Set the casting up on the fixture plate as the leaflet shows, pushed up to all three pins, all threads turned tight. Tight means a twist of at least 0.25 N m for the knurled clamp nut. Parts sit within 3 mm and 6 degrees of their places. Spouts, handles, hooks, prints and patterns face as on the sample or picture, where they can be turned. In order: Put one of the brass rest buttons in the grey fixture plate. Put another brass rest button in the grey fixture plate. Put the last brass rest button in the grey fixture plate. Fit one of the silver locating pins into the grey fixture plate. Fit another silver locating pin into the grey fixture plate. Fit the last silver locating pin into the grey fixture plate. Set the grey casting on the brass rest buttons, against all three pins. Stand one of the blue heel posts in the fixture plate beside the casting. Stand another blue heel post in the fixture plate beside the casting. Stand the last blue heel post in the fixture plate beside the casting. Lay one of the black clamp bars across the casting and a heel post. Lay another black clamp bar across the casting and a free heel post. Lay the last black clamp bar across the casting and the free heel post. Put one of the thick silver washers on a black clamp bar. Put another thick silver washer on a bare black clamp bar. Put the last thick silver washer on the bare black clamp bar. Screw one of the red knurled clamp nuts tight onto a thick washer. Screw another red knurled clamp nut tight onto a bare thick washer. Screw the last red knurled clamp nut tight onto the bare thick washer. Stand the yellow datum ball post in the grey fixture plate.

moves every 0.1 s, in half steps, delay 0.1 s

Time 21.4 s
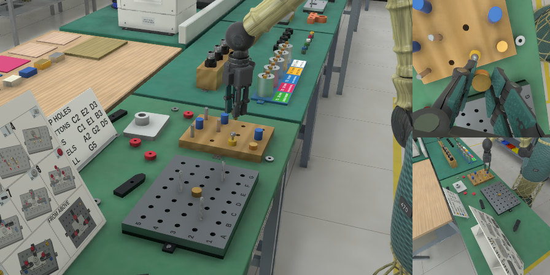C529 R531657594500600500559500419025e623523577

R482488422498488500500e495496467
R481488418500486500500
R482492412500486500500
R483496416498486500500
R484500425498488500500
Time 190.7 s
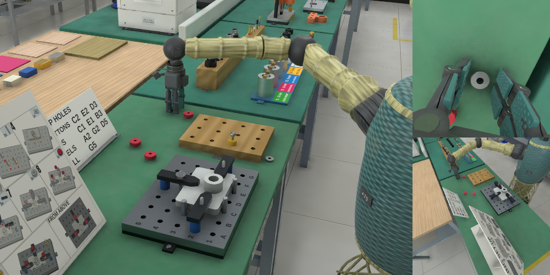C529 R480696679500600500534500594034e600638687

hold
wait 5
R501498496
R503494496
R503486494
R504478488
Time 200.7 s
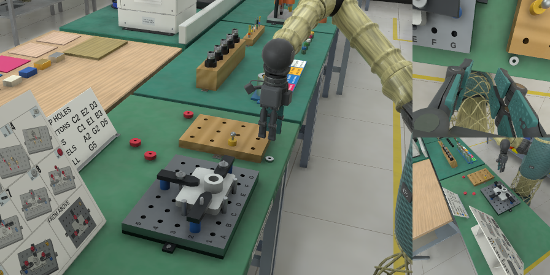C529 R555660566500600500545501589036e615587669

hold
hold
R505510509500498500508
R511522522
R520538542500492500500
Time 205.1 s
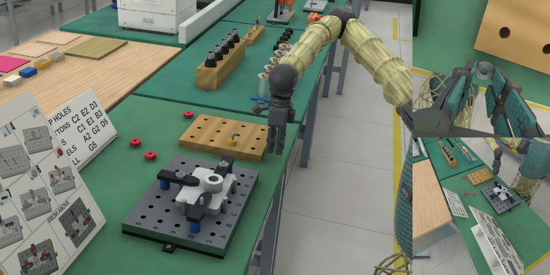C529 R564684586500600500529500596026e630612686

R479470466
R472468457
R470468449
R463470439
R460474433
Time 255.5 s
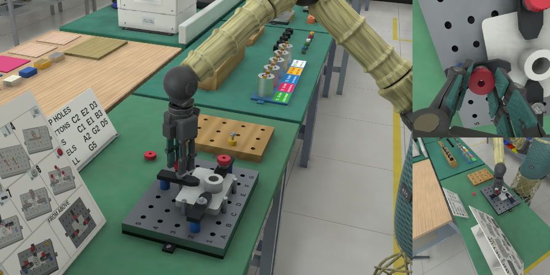C529 R492668531500600500567500426033e576564602

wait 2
R500500498
R500500498
R500502500
hold
R500500500
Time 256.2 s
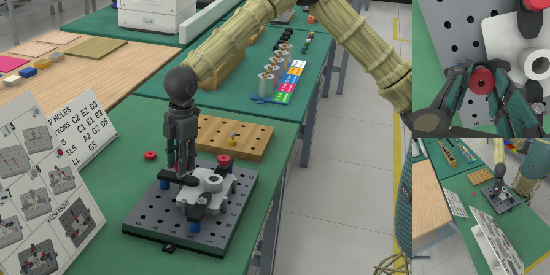C529 R492668531500600500567500426033e576564602

hold
hold
R498502498
hold
R498504500
R500504500
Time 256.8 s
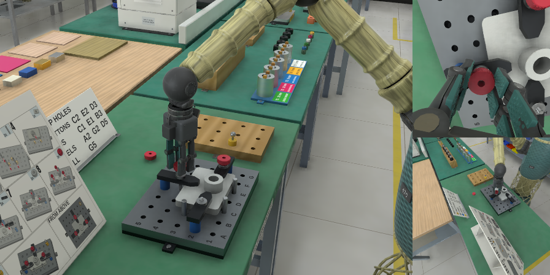C529 R491669531500600500567500426033e576564602

R500504500
R500504500500506500500
R500504498500544500500e505488481
R500502498502584500500
R500498498502602500500e519462446
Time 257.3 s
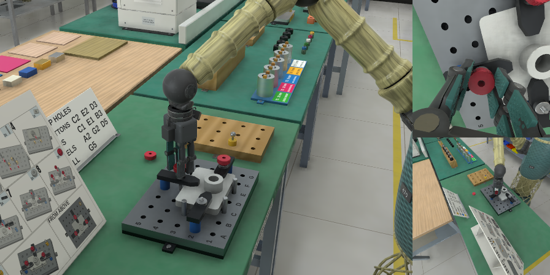C529 R491670531500600500557500418034e576563600

R500498498502604500500
R500498500502606500500
R500498500502604500500e521466432
R500498500502606500500
R500498500504606501500e520472424
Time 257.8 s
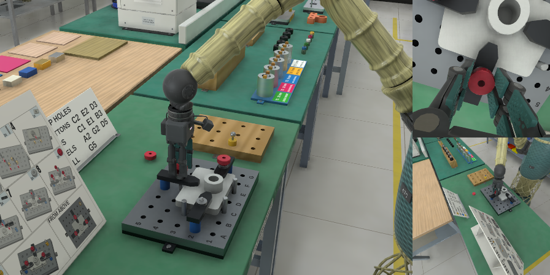C529 R491670531500600499464499407033e581553584

R500498498504606499500
R500498498502604498500
R500498498502606498500
R500498500504606499500e516488413
R500498500504604499500
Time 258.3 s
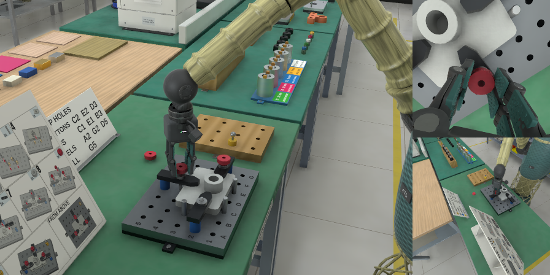C529 R491670531499600499402499480033e587547564

R498498500502598498500
R498498500502562498500
hold
hold
hold
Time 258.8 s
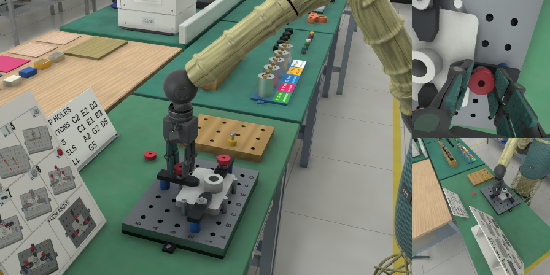C529 R491670531500600500411500545033e590546548

R500498498500506500510
hold
R500498498500466498500
R502500498500420498500e483504566
R500502502498400500500
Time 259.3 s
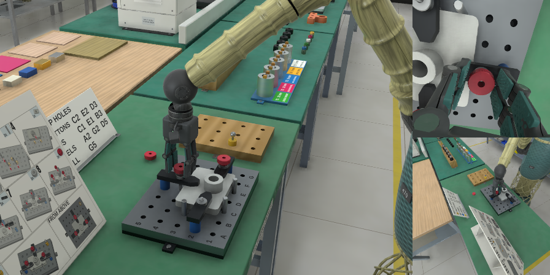C529 R492670530500600500408500538043e590546549

R500500502498396500500
R500500498500396500500e479514582
R501500496500396500500
R500500500498396500500
R500500502498396500500
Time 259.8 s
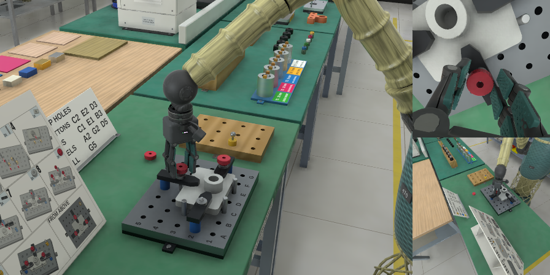C529 R491670530500600501416500446043e585549571

R500498500498398500500e478530575
R502498498500396498500
R500500500500396500500
R500500500498398500500e479538566
R502500498498396500500
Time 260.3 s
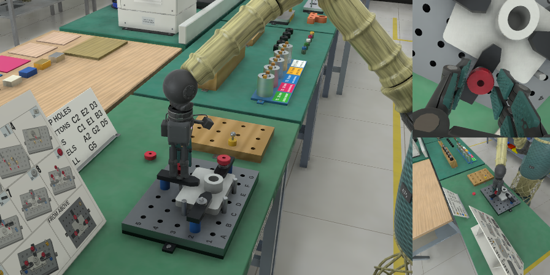C529 R491670530500600500498500400043e580556590

R500500500498396500500e479542557
R500500498500396500500
R500500498500396500500e481544546
R500500498500396500500
R500500500498396498500
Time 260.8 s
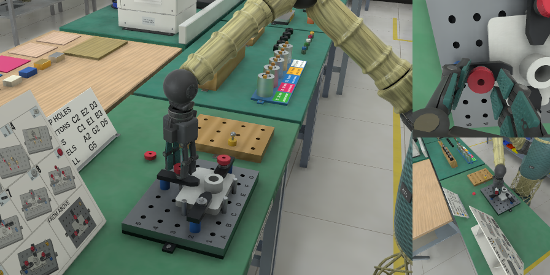C529 R492670530500600500582501443043e574567605

R500498500498396498500e484544538
R500500498498396500500
R500500498500394500500e485540532
R500500500500396500500
R500500500498396500500
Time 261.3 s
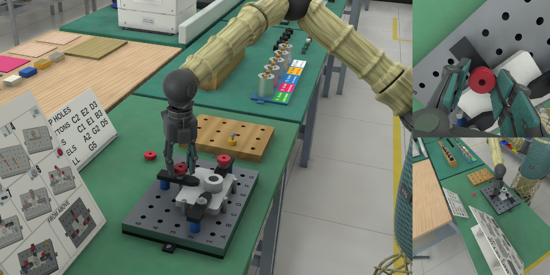C529 R491670530500600500593500537043e570578614

R500500498498396500500e488538522
R502500498500396500500
R500500500500402500487e489536519
R500498498500434500500
hold
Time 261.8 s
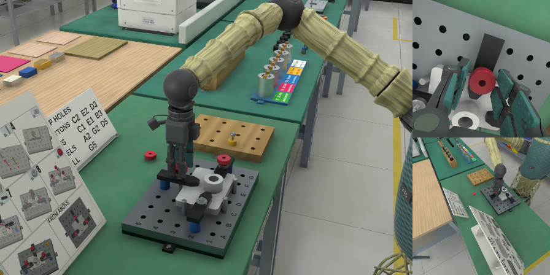C529 R491670530500600500523500597042e567588620

R501502496500532500500
R501502496500580500500e508476487
R501502496500602500500
R501502496500606500500e509466479
R501502496500606500500
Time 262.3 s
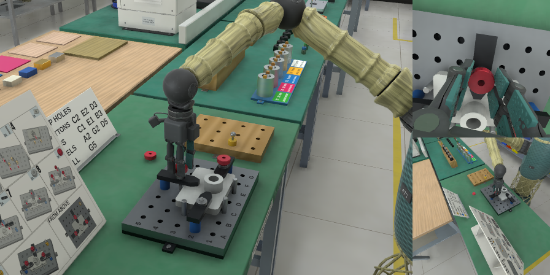C529 R491670531500600500555500583034e568584618

R501502496502606500500e512464476
R501502496502608500500
R501502496502606500500
R501504496502606500500e514460466
R501504496502606500500
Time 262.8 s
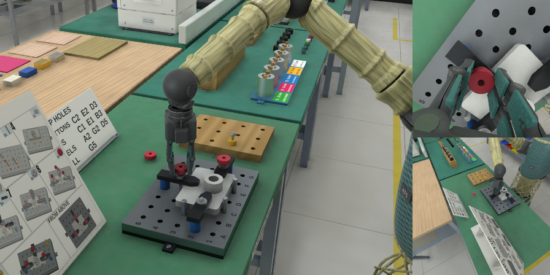C529 R491670531500600500600500501034e572574611

R501504496502606500500e514460460
R501504496502608500500
R501504496502606500500
R501504496502606500500e519460446
R501504496502606500500
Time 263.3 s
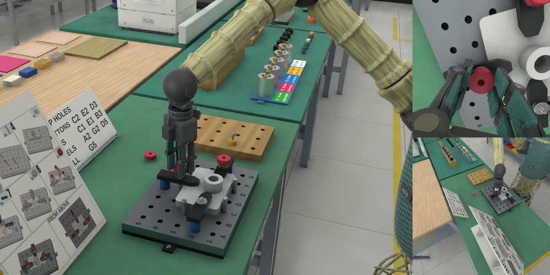C529 R492670531500600500556500417034e576563601

R501504496502606500500e518462438
R501504496502606500500
R500504498502606500500e519466430
R500504498502606500500
R500504498502606498500e518472424
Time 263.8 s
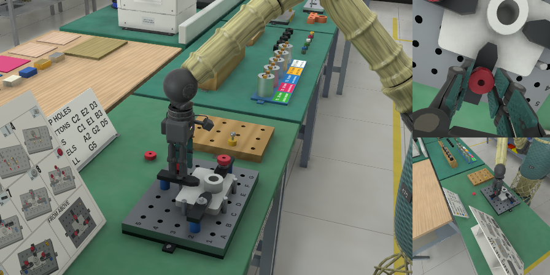C529 R491670531500600499463499407034e581554585

R500504498502608498500
R500504498504606499500e517480418
R500504498504606499500
R500504498502608498500
R500504498502606498500e516492413
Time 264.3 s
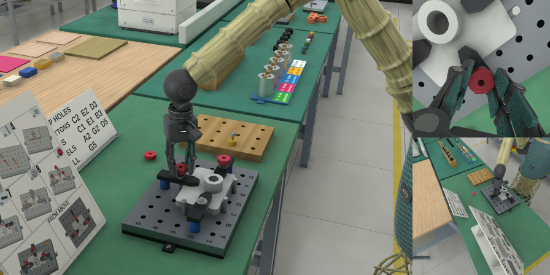C529 R491670531500600499402500479034e586547565

R500504498502598498500
R500504498502564498500
hold
hold
R500504498500502500500
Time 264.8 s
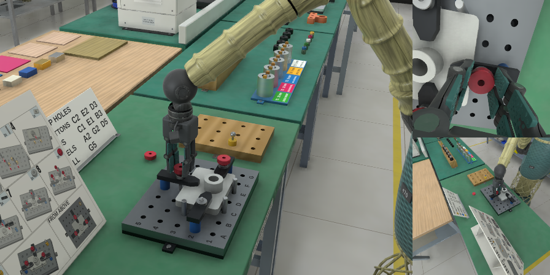C529 R491670530500600500410500544034e590546549

hold
R500500498500500500500
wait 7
R500500498500502500510
R500502498500508500500
R500504498
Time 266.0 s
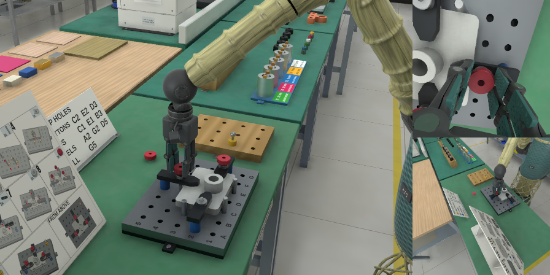C529 R491670530500600500410500544034e590546549

R500502500500468500500
R500500502498422500500
R500500502498400500500e483504582
R500500502498396500500
R500500498500396500500e481514582
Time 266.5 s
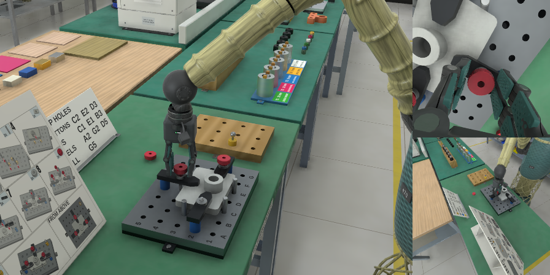C529 R491671530500600500400500502044e588546559

R500498498500396500500
R502500500498396500500
R500500500498396500500e478526577
R500500498498396500500
R500500498500396500500
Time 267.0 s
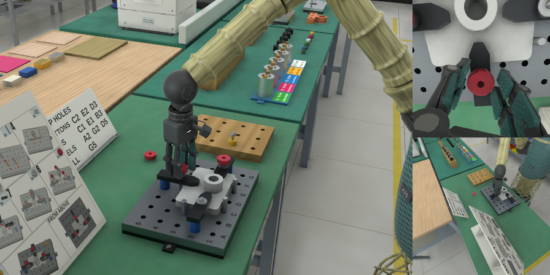C529 R491671530500600500444500417044e582551580

R500500500500396500500e479538566
R500498500498398498500
R500500500498396498500
R500500500498396500500e481540556
R503500496500396500500
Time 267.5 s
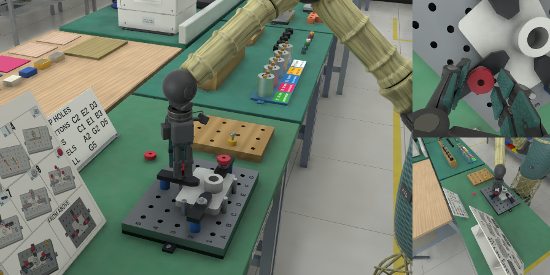C529 R491671531500600500537500407044e577561597

R502500500500396500500e482542548
R500500500498396500500
R500500500498396500500
R500500498498394500500e484542538
R500500498500396500500
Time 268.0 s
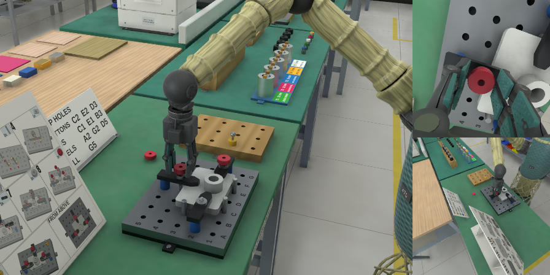C529 R491671531500600500598500479044e572572609

R500500500500398500500e485542530
R500500498500396500500
R500500498498396498500
R500500498498396498500e486540524
R500500500500396500500
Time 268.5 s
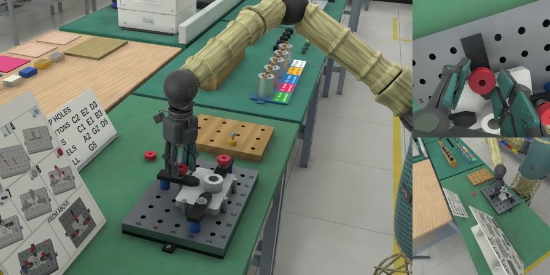C529 R491671530500600500572500569044e569582617

R500502500500402500487
R502500498498432500500e494524513
R500500498500476500500
R501500496500532500500
R501500496500580500500e508476489
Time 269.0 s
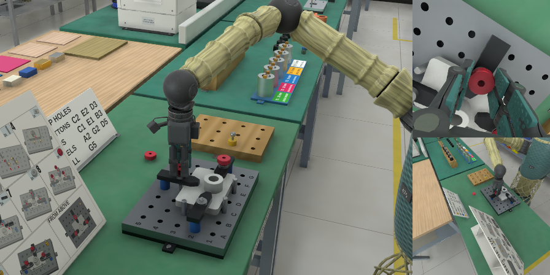C529 R491671531500600501511499599034e567589621

R501500496500602500500
R501500496500606502500e509466479
R501500496502608502500
R501500496500606500500e512462474
R501500496500606500500
